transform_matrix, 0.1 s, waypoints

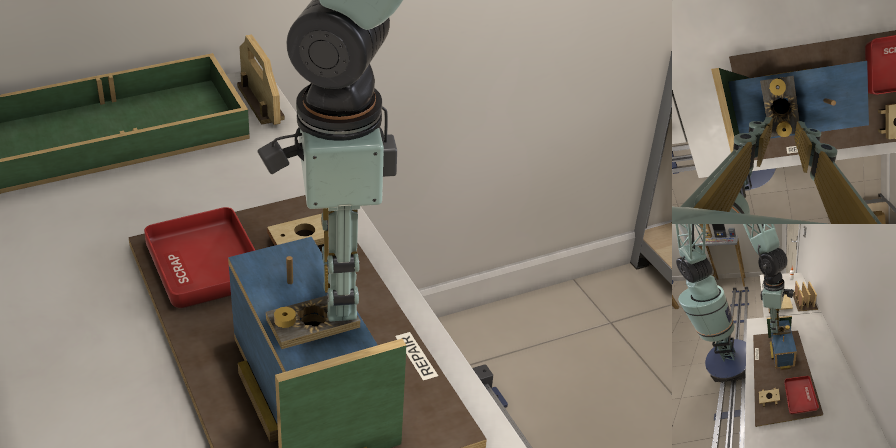R 467 -377 211, 0 0 -100, -27 -96 0, 40. Camera 834 547 1094, -29 -73 -62, -93 37 0
matrix: 0.962 -0.274 -0.002 0.467 -0.274 -0.962 0.004 -0.377 -0.003 -0.004 -1.000 0.211; gripper: 0.040

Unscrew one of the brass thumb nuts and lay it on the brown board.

matrix: 0.962 -0.273 0.000 0.467 -0.273 -0.962 0.002 -0.378 -0.001 -0.001 -1.000 0.207
